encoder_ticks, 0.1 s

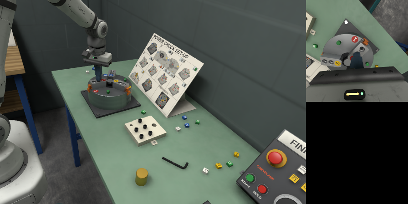R joints -26 20 109 0 50 165, 496 213 999, 1 0 -100, -65 76 0, 0. Torso joints 493. Base. Camera 146 -556 1474, 55 60 -58, 79 -61 12
1751,2276,3288,2047,2622,3930,0,493,0,0,2048

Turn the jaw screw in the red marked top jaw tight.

1752,2285,3293,2048,2614,3952,0,492,0,0,2048
